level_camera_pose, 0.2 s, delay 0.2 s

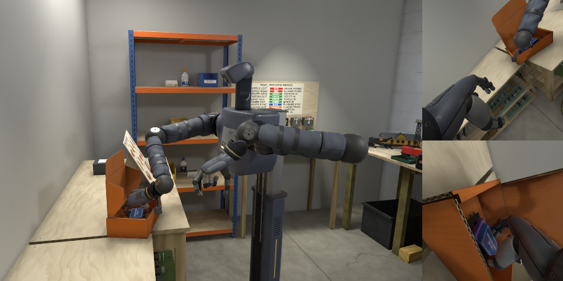R -307 564 1236, -15 80 57, -99 -8 -15, 50, tips 14 14 124, 24 81 125, 6 77 125, -10 42 56, -22 42 50. L 11 359 951, 0 100 0, 100 0 0, 65, tips 15 -7 124, 23 -87 125, 6 -87 125, -10 -40 66, -21 -39 59. Base. Camera 607, 0 20 98, 100 -1 0
R423641559485580557401492485050t500500500i500500500m500500500r500500500l500500500 L503590488500600500600500500065t500500500i500500500m500500500r500500500l500500500 B500500500

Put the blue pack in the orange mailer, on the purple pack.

R423642559485581557401493485066t502493500i500510500m501513500r500499504l501498504
